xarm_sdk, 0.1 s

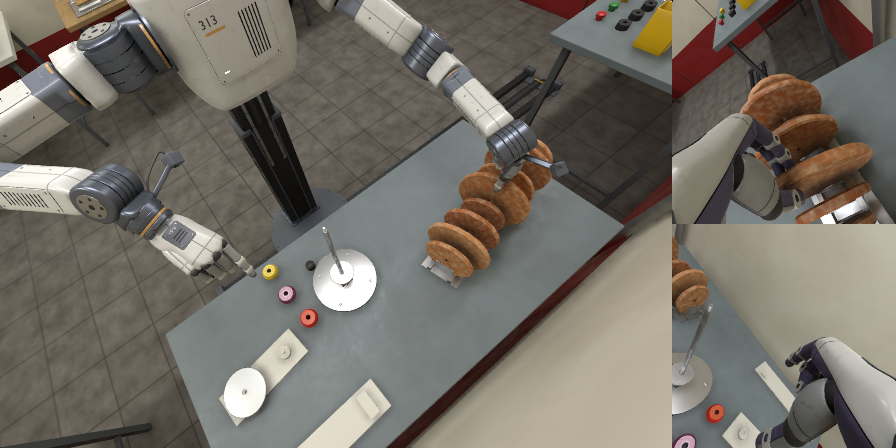R 468 -275 1125, 13 6 -99, 90 41 14, 60, tips 15 -5 124, 15 98 125, 6 43 74, -10 41 66, -21 39 59. L 613 391 911, 3 -13 -99, 21 -97 13, 18, tips 15 -15 125, 20 -47 121, 5 -48 120, -10 -38 59, -21 -38 54. Base. Camera 797 -174 1634, -45 17 -87, 59 80 -15
right.set_servo_cartesian([467.6, -275.1, 1124.9, 171.9, -0.1, 114.3])
right.set_gripper_position(533)
right.move_thumb(14.8, -4.6, 124.2)
right.move_index(15.2, 98.0, 125.4)
right.move_middle(6.0, 43.2, 73.8)
right.move_ring(-10.0, 40.6, 66.0)
right.move_little(-21.4, 39.3, 59.2)
left.set_servo_cartesian([613.4, 390.7, 911.3, 172.5, 0.0, 12.3])
left.set_gripper_position(157)
left.move_thumb(14.7, -14.8, 124.8)
left.move_index(20.5, -47.3, 121.4)
left.move_middle(4.9, -47.8, 119.9)
left.move_ring(-9.8, -38.0, 59.2)
left.move_little(-21.1, -37.7, 54.4)
base.move(0.0, 0.0, 0.0)

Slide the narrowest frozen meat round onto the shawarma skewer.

right.set_servo_cartesian([467.9, -275.2, 1124.9, 171.9, -0.1, 114.3])
right.move_thumb(14.9, -4.4, 124.0)
right.move_index(14.9, 98.8, 124.8)
right.move_middle(6.0, 43.0, 74.0)
right.move_ring(-10.1, 40.4, 65.8)
right.move_little(-20.8, 39.6, 59.3)
left.set_servo_cartesian([613.5, 390.6, 911.6, 172.5, 0.0, 12.3])
left.set_gripper_position(112)
left.move_thumb(14.7, -23.7, 124.8)
left.move_index(20.5, -44.3, 119.4)
left.move_middle(4.9, -42.7, 115.4)
left.move_ring(-9.9, -37.9, 58.8)
left.move_little(-20.6, -37.7, 55.1)
base.move(0.0, 0.1, 0.0)
